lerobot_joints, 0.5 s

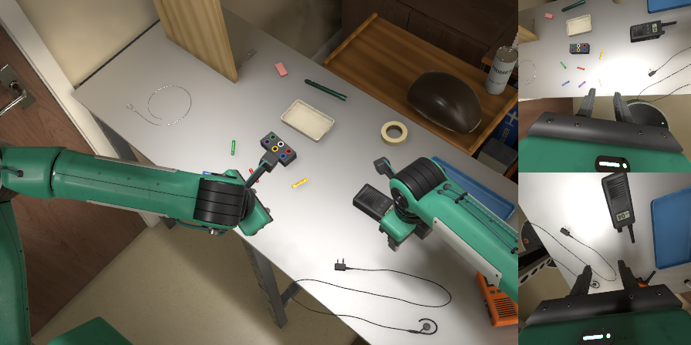R joints -18 115 21 121 111 -79 -6, 447 -406 135, 0 0 -100, 69 -73 0, 50. L joints 123 6 -94 107 -86 77 -133, 471 -125 230, 43 -14 -89, -76 -59 -27, 35. Torso joints 579. Camera 19 -267 1149, 49 13 -86, 6 -99 -12
{"right_j1.pos": -18.0, "right_j2.pos": 115.3, "right_j3.pos": 20.6, "right_j4.pos": 120.9, "right_j5.pos": 111.1, "right_j6.pos": -78.8, "right_j7.pos": -6.0, "right_grip.pos": 45, "left_j1.pos": 122.6, "left_j2.pos": 6.1, "left_j3.pos": -93.6, "left_j4.pos": 106.9, "left_j5.pos": -85.9, "left_j6.pos": 77.3, "left_j7.pos": -132.5, "left_grip.pos": 31, "t1.pos": 578.8}

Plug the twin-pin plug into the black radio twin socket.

{"right_j1.pos": -32.0, "right_j2.pos": 121.7, "right_j3.pos": 26.8, "right_j4.pos": 129.5, "right_j5.pos": 105.6, "right_j6.pos": -67.0, "right_j7.pos": -22.8, "right_grip.pos": 45, "left_j1.pos": 120.9, "left_j2.pos": 1.7, "left_j3.pos": -96.6, "left_j4.pos": 122.6, "left_j5.pos": -110.6, "left_j6.pos": 65.3, "left_j7.pos": -143.0, "left_grip.pos": 31, "t1.pos": 578.9}
